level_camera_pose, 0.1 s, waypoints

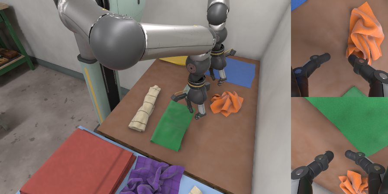R 190 541 458, 12 99 -4, -39 9 92, 20, tips 0 -20 145, 23 101 131, 0 18 146, -23 103 129. L 340 537 661, 24 97 -5, 27 -12 -96, 31, tips 0 25 145, 23 -99 132, 0 -24 146, -23 -100 131. Base. Camera 1429, -1 70 71, 100 2 0
R547635365512599496461509592020t500500500i500500500m500500500r500500500 L585634415524597495527488404031t500500500i500500500m500500500r500500500 B500500500

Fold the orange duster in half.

R552635375514599498480505598020i500503498r500499500 L595636418530595496504494400031i500496496r500497497
